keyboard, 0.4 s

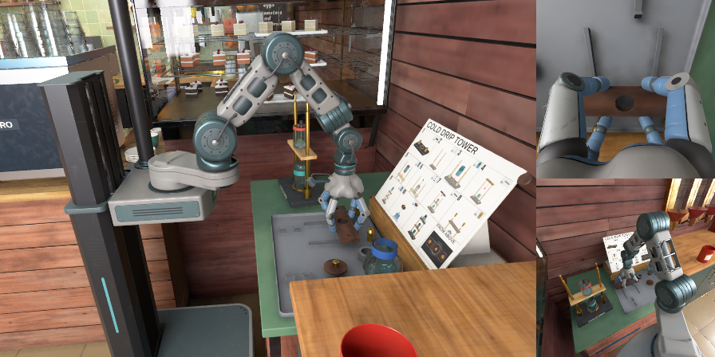R 202 581 973, 0 100 0, 68 0 74, 78, tips 0 -48 156, 48 0 157, 0 49 157, -49 0 157. Camera 625, -2 41 91, 100 4 0

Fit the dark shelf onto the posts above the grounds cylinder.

> d9 r79 w45 q1 x14
